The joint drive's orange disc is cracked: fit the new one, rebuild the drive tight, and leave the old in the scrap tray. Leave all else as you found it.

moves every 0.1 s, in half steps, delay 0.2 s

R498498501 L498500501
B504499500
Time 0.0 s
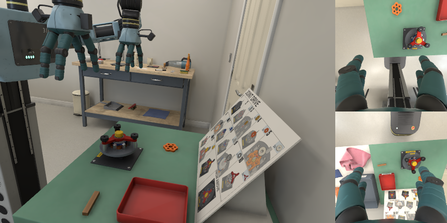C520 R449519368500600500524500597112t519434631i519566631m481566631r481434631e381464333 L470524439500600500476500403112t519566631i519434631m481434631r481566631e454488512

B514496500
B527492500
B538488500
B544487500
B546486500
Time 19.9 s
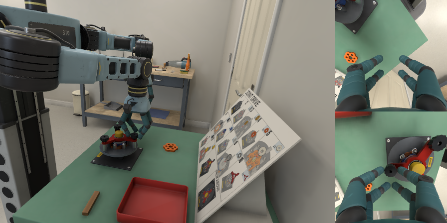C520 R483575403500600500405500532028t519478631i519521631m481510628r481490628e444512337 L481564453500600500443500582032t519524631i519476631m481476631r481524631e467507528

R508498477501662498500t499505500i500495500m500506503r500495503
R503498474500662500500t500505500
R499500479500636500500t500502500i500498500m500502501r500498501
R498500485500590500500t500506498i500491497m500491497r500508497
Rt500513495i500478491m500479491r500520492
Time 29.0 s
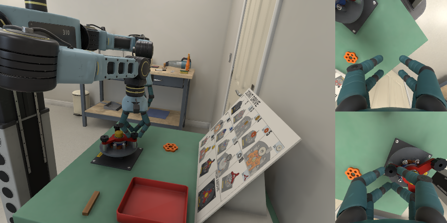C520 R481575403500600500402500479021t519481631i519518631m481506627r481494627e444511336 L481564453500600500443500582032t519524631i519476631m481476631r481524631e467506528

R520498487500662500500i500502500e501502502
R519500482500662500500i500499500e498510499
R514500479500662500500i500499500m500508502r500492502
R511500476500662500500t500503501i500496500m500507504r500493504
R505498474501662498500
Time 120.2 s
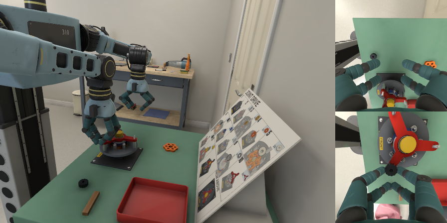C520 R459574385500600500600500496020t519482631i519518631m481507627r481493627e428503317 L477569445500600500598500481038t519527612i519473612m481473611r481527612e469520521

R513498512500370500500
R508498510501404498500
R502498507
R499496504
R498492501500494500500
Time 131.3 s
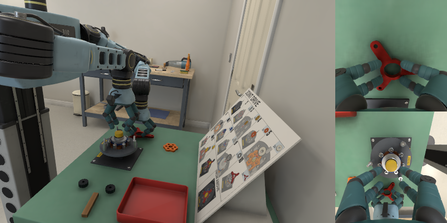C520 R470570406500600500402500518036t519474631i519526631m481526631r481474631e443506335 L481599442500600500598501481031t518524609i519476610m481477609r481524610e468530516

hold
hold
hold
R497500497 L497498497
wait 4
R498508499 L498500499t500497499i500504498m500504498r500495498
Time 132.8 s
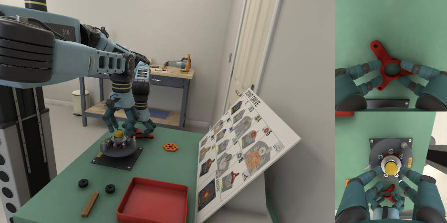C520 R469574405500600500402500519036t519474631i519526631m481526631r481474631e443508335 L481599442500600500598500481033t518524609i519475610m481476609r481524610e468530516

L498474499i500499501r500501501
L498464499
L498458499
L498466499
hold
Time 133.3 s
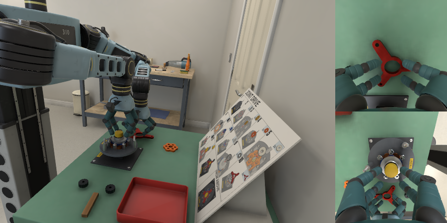C520 R469575405500600500402500519036t519474631i519526631m481526631r481474631e443509335 L481596442500600500598500481038t518527612i519473612m481473612r481527612e468529516

hold
Rt500507500i500493500m500494500r500506500
Rt500506500i500496500m500496500r500504500
Rt500505498i500492498m500493498r500507498
Rt500505500i500495500m500496500r500504500
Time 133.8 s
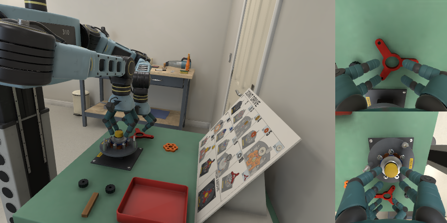C520 R469575405500600500402500519034t519475632i519525631m481525631r481475631e443509335 L481592442500600500598500481038t518527612i519473612m481473612r481528612e469528517

Rt500501500i500499500m500496500r500504500
Rt500499500m500497501r500503501
Rm500496501r500504501
Rm500496500r500504500
Rt500504499i500495498m500498499r500502499
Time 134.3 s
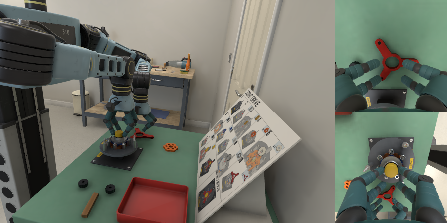C520 R469575405500600500402500519026t519479631i519521632m481518631r481482631e443508335 L481592442500600500598500481038t518527612i519473612m481473612r481528612e469528517

Rt500507498i500490497m500494497r500506497
Rt500510497i500486495m500490495r500510495
Ri500486495
hold
Rr500503500
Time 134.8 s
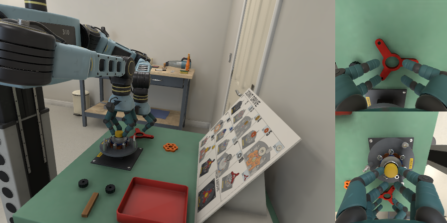C520 R469575405500600500402500519023t519480630i519520631m481510628r481490628e443509335 L481592442500600500598500481038t518527612i519473612m481473612r481528612e469528517

Rm500498500
R498496499
R498494499
R498490499
R496486499
R496480499
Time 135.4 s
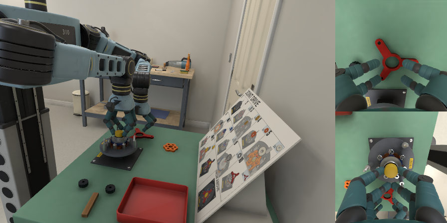C520 R469575405500600500402500519023t519481630i519519631m481507627r481493628e443508335 L481592442500600500598500481038t518527612i519473612m481473612r481528612e469528517

R496474499
R498470499
R498468499
R498476499
R498484499
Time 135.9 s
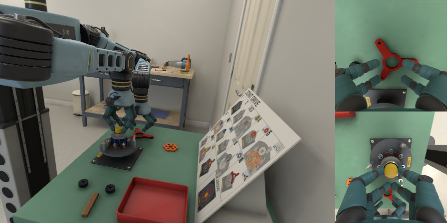C520 R469571405500600500402500519023t519481630i519519631m481507627r481493628e443507334 L481592442500600500598500481038t518527612i519473612m481473612r481528612e469528517

hold
hold
hold
R497478495500510500500
R495458486500522500500e493474488 Le501502498
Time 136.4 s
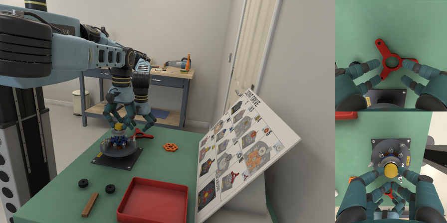C520 R469568405500600500402500519023t519481630i519519631m481507627r481493628e443505334 L481592442500600500598500481038t518527612i519473612m481473612r481528612e469528517

R486444453500548500500
R475446415500570500500
R462474374499590502500
R454506349499600502500
R449540337499604504500
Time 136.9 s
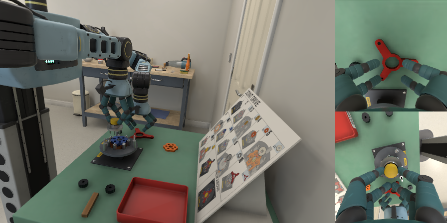C520 R467561398500600500410500543023t519481630i519519631m481507627r481493628e439501329 L481592442500600500598500481038t518527612i519473612m481473612r481528612e468528517

R445560336497604503500
R444574338497604503500
R443582342497604503500
R446586353499604504500
R450584371499598504500
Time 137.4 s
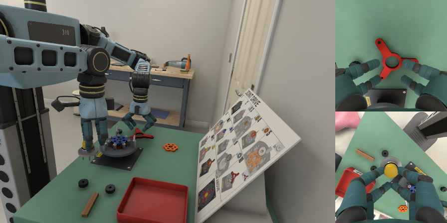C520 R458569366499600501459499591023t519481630i519519631m481507627r481493628e414505308 L481592442500600500598500481038t518527612i519473612m481473612r481528612e468528517

R461572400499580502500
R471556430498558501500
R483540462498534499500
R492528483
R497518495
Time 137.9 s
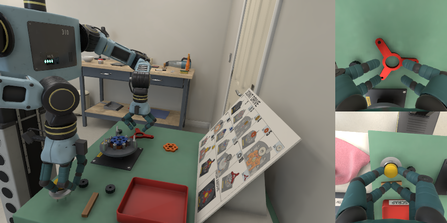C520 R450584345498600502514498599023t519481630i519519631m481507627r481493628e391508302 L481592441500600500598500481038t518527612i519473612m481473612r481528612e468528517

R498510499
hold
R498502501t500506498i500490497m500499499r500501499
Rt500502500i500497499m500499500
Rt500499500i500501500m500501500r500499500
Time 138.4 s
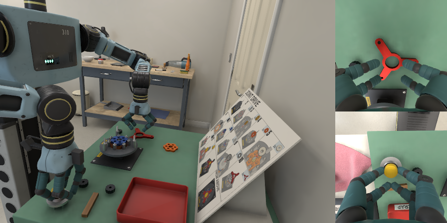C520 R450588343498600502519499598023t519481630i519519631m481507627r481493628e390509302 L481592442500600500598500481038t518527612i519473612m481473612r481528612e469528517

Rt500497500i500503500m500503500r500497500
Rt500495500i500505500m500505500r500494501
R499498502t500492500i500507500m500514502r500486502
R499494502t500495500i500504500m500514503r500486503
R499484502t500499500m500513503r500488502
R498474501r500492501
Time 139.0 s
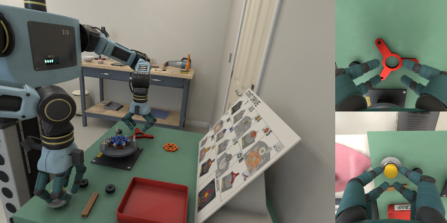C520 R449588343498600502519499598036t519474631i519525631m481515628r481485629e390509302 L481592442500600500598500481038t518527612i519473612m481473612r481528612e469528517

R498462501m500505501r500495501
R498456506500498500500
R505454520498488499500e515486500
R515454543499472496500t500494500i500506500m500507500r500493500
R529454584499442489500t500489500i500511500m500512500r500489500
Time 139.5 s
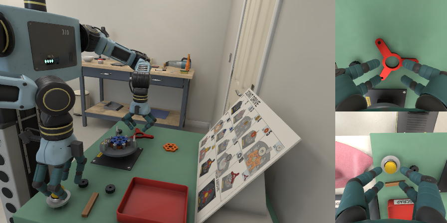C520 R450582343498600501518499598036t519474631i519526631m481525631r481474631e389508302 L481592442500600500598500481038t518527612i519473612m481473612r481528612e469528517

R541452623500414484500
R551454657503392480500m500507500r500493500
R555458674508380477500e636492543
R556466685512374478500
R554476684516372479500
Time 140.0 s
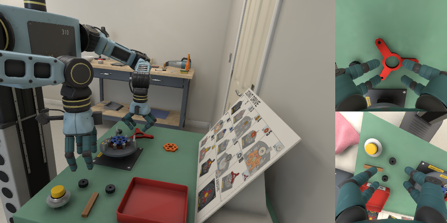C520 R457573363506600502471500596057t519464631i519536631m481536631r481464631e402506304 L481592442500600500598500481038t518527612i519473612m481473612r481528612e469528516

R547494672519374482500
R540512652521380485500
R526530611520404489500
R516538571517430492500
R507530535512460495500
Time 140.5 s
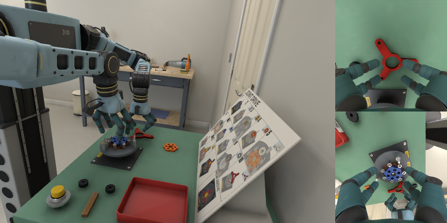C520 R467571397508598519409499542058t519463631i519537631m481537631r481463631e427507317 L481592442500600500598500481038t518527612i519473612m481473612r481528612e469528517

hold
hold
R498502499
hold
hold
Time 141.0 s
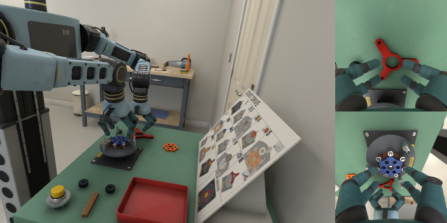C520 R469575403505596527402500519058t519463631i519537631m481537631r481463631e432511321 L481592442500600500598500481038t518527612i519473612m481473612r481528612e468528517

hold
R498510499
R498520499
R498528499e503508505
R498528499e503508505
R498520499e501506502
R498512499e501504502
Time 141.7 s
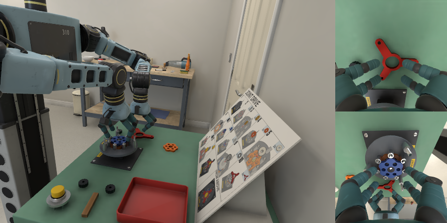C520 R469578403505596527402500519058t519463631i519537631m481537631r481463631e432512321 L481592442500600500598500481038t518527612i519473612m481473612r481528612e468528517

R498506499
hold
hold
hold
Rt500511500i500489500m500489500r500511500
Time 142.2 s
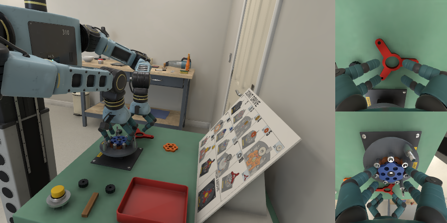C520 R469581403505596527402500519058t519463631i519537631m481537631r481463631e432513321 L481592442500600500598500481038t518527612i519473612m481473612r481528612e469528517

Rt500504500i500494500m500494500r500506500
Rt500504500i500496500m500496500r500504500
Rt500499500i500501500m500495500r500505500
Rt500504499i500495499m500495499r500505499
Rt500505500i500493499m500494499r500506499
hold
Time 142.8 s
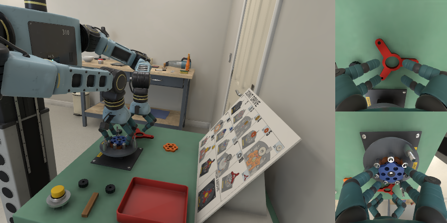C520 R469581403505596527402500519052t519466631i519535631m481529631r481471631e432513321 L481592442500600500598500481038t518527612i519473612m481473612r481528612e469528517

Rt500505500m500497500r500503500
Ri500492500m500498500r500502500
R498498499502498499500i500492499
R498496499505498497500
R499492498509500498500
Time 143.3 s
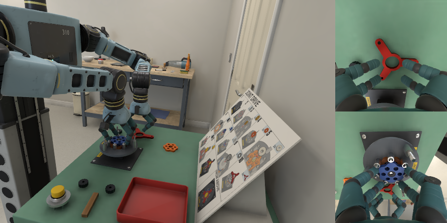C520 R469581403505596527402500519050t519468631i519534631m481524630r481476630e432513321 L481592442500600500598500481038t518527612i519473612m481473612r481528612e469528517

R497490497509500498500
R497490497509500498500
R496488499
R498484499
R498482501
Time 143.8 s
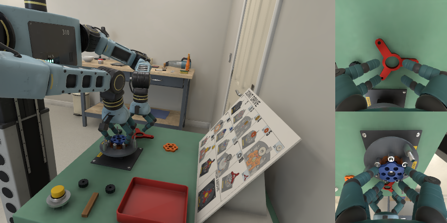C520 R469579403506595532402500518050t519468631i519534631m481524630r481476630e430513319 L481592442500600500598500481038t518527612i519473612m481473612r481528612e468528517

hold
hold
hold
hold
R497480495
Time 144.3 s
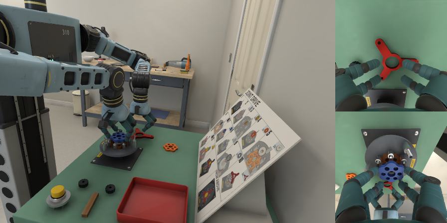C520 R469577403506594533402500518050t519468631i519534631m481524630r481476630e429512319 L481592442500600500598500481038t518527612i519473612m481473612r481528612e469528517

R492460483
R483442456
R468438427498500501500
R456454395
R447478374
R445518367498500501500
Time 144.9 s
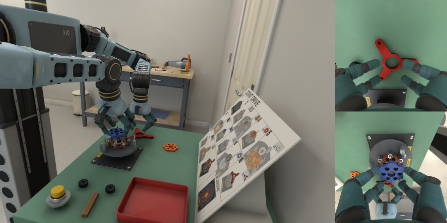C520 R467570398507594532402501518050t519468631i519534631m481524630r481476630e424509314 L481592442500600500598500481038t518527612i519473612m481473612r481528612e468528517

R447554374496500501500
R457584399495500503500
R468598427e443514487
R480590457
R489570478
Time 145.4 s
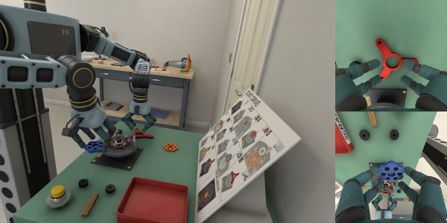C520 R457573374507595531402501518050t519468631i519534631m481524630r481476630e400509304 L481592442500600500598500481038t518527612i519473612m481473612r481528612e468528517

R494544492
hold
R498506501498500499500
R498500501
hold
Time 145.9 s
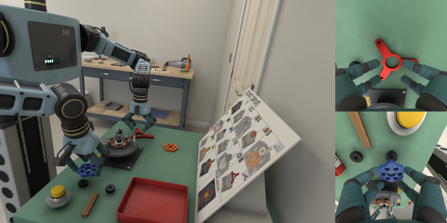C520 R455587368505595530402500518050t519468631i519534631m481524630r481476630e397511303 L481592442500600500598500481038t518527612i519473612m481473612r481528612e469528517

hold
hold
hold
R499498504
hold
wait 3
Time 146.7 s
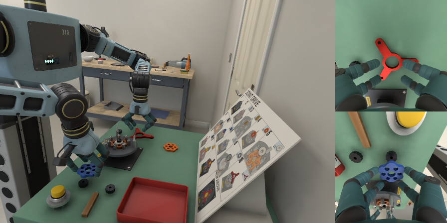C520 R455587368505595530402500518050t519468631i519534631m481524630r481476630e398511303 L481592442500600500598500481038t518527612i519473612m481473612r481528612e469528517

R497504489
R494508478
R492512469
R490514468
R492514475
R495514482
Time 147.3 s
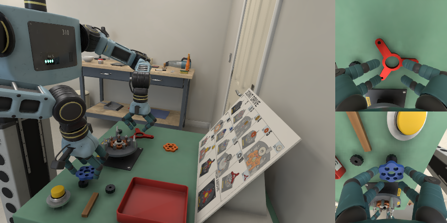C520 R455588366505595530402500518050t519468631i519534631m481524630r481476630e396511303 L481592442500600500598500481038t518527612i519473612m481473612r481528612e469528517

R497510489
R497508495
hold
Rt500504500i500495500
Rt500501500i500498500
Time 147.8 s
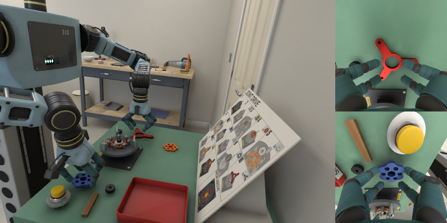C520 R454590362505595530402500518050t519468631i519534631m481524630r481476630e393511303 L481592442500600500598500481038t518527612i519473612m481473612r481528612e469528517

R499500502t500499500i500501500m500501500r500499500
Rt500497500i500503500m500504500r500496500
Rt500495500i500505500m500506500r500494500
R498498501t500494500i500506500m500512501r500488501
R498494501t500498500i500503500
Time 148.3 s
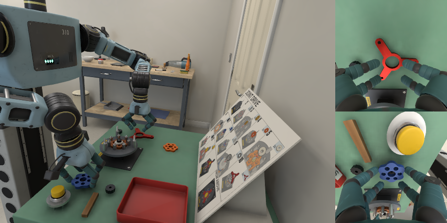C520 R454591362505595530402500518053t519466631i519536631m481524630r481475630e394511303 L481592442500600500598500481038t518527612i519473612m481473612r481528612e469528517

R498484501i500499500
R499474504t500506500i500494500m500493500r500507500
R503462513501500498500t500512500i500488500m500488500r500512500
R509454527502500499500t500512500i500488500m500488500r500512500
R518440555507500498500t500512500i500488500m500489500r500511500
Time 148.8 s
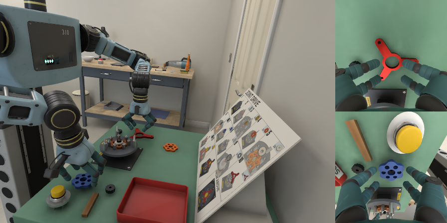C520 R454589362505595530402500518059t519463631i519538631m481535631r481465631e393511302 L481592442500600500598500481038t518527612i519473612m481473612r481528612e469528517

R528432582511500499500t500506500i500488500m500494500r500506500
R537426609513500497500t500506500i500494500m500496500r500505500e580492517
R543426625513500497500i500494500e600490527
R545434639515500498500t500504499i500496499m500494499r500506499
R547450641515500498500t500501500i500498500m500499500r500501500
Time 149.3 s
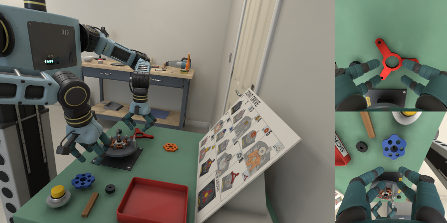C520 R458578373507594534402500519028t519478631i519522631m481520631r481480631e400510303 L481592442500600500598500481038t518527612i519473612m481473612r481528612e469528517

R543480634515500498500
R537510616516500496500r500498500
R524534581513500497500
R514542547511502497500
R505534520
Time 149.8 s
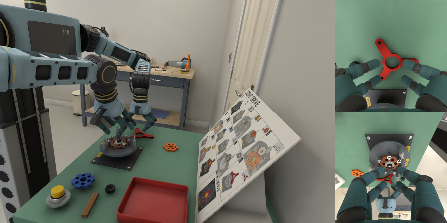C520 R467570399508591542402500518023t519481631i519520631m481518631r481482631e421510313 L481592442500600500598500481038t518527612i519473612m481473612r481528612e469528517

hold
hold
hold
hold
R498500499
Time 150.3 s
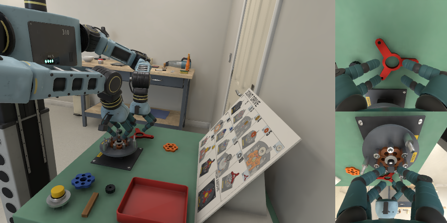C520 R469575405509588546402500519023t519481631i519520631m481519631r481481631e425514316 L481592442500600500598500481038t518527612i519473612m481473612r481528612e469528517

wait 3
R498506499500498500500
R497514497
R497520497
R498520499
R498516499
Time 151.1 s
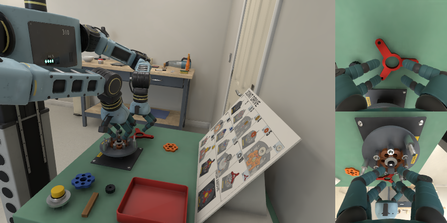C520 R469577405509588546402500518023t519481631i519520631m481519631r481481631e425515316 L481592442500600500598500481038t518527612i519473612m481473612r481528612e469528517

R498510501
hold
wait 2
Rt500506500i500494500m500495500r500505500
hold
Rt500506500m500495500r500505500
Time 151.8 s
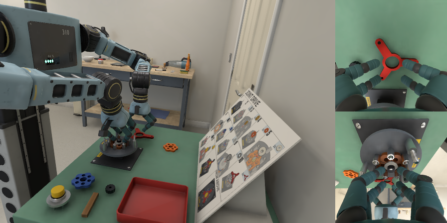C520 R469579405509588546402500518023t519481631i519520631m481519631r481481631e424516316 L481592442500600500598500481038t518527612i519473612m481473612r481528612e469528517

Rt500502499i500497499m500497499r500502499
Rt500504498i500495497m500496498r500504498
hold
Rt500505499i500493498m500496499r500504499
Ri500494499
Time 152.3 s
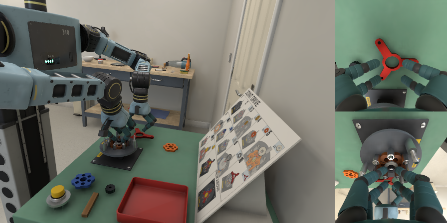C520 R469580405509588546402500518014t519485631i519515631m481513631r481487630e424516316 L481592442500600500598500481038t518527612i519473612m481473612r481528612e469528517

hold
R498498499
R498496499
R498494499
R498492501
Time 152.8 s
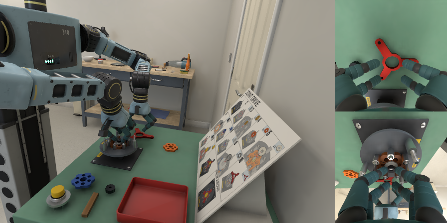C520 R469579405509588546402500518013t519486631i519515631m481509630r481490629e424516316 L481592442500600500598500481038t518527612i519473612m481473612r481528612e469528517

R498488501
R498486501
R498484501
R498486499
R498490499
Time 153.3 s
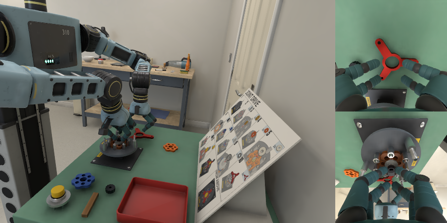C520 R469578405509588546402500518013t519486631i519515631m481509630r481490629e424516316 L481592442500600500598500481038t518527612i519473612m481473612r481528612e469528517

R498494499
hold
hold
hold
R498482491e497484495 L494480490496502501500t500498498i500503498m500503498r500497498
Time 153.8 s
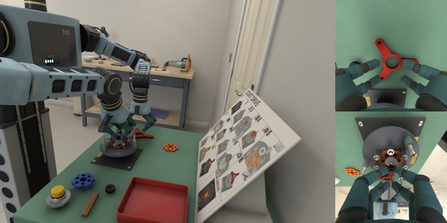C520 R469576405509588546402500518013t519486631i519515632m481509630r481490629e424515315 L481592442500600500598500481038t518527612i519473612m481473612r481528612e469528517

R499466479 L490460477491508502500
R504460447 L481436447482516504500t500498498i500503498r500497498
R507468413 L470422417474524505500t500497498i500503498m500503498r500497498
R511488381 L460420386466530510500t500496499i500503499m500503499r500497499e529490448
R513508361 L454424363463534513500i500503499m500503499r500496499e531498430
R514530355 L449440350463536515500i500503499m500502499r500498499
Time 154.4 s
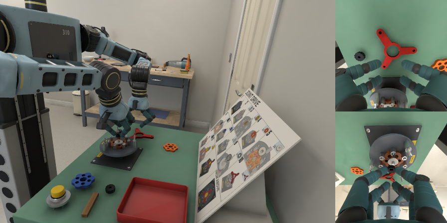C520 R470571398509588546402500518013t519486631i519515632m481509630r481490629e420511312 L479584435498600493597500475033t518525610i519475610m481475610r481525610e470527515

R514544357 L448458347462536517500t500497498i500505497m500505497r500495497
R512556371498500501500 L451490360464536517500t500499500i500501500m500501500r500499500
R509562391 L457520383466534518500
R506560423 L469542421471528515500t500501501
R503552451 L483548456478518511500
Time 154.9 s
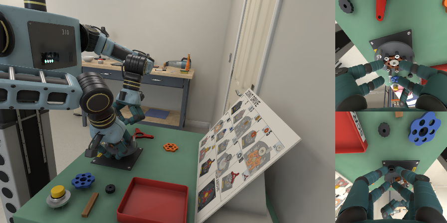C520 R473576371508588547402500518013t519486631i519515632m481509630r481490629e405511305 L469573407484595472588501453024t518520608i519480608m481480608r481520608e475528498

R500534477 L490538483486510507500
R500516492 L495522497
hold
hold
hold
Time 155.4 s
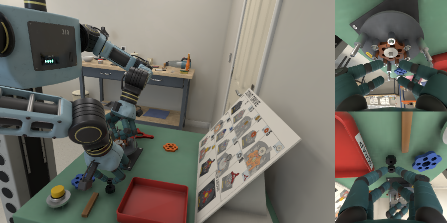C520 R474586360508588546402499518013t519486631i519515632m481509630r481490629e403514305 L465580396472589463581500441026t518521609i519479609m481479609r481521609e473535493

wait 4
L499500504
hold
hold
L499498504
hold
hold
R498506501 L497506503
R498512501 L497514503500502500500
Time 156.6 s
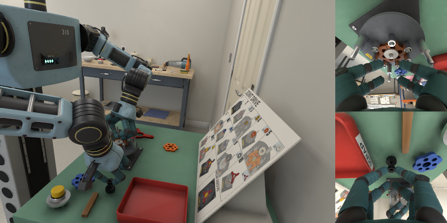C520 R474586360508589546402500518013t519486631i519515632m481509630r481490629e403514305 L465580396472588462581500441026t518521609i519479609m481479609r481521609e473535493

R498518501 L497520503
R499516502 L498520501
R499512504 L498516501
R499508504 L499512502
R497504503498502499500
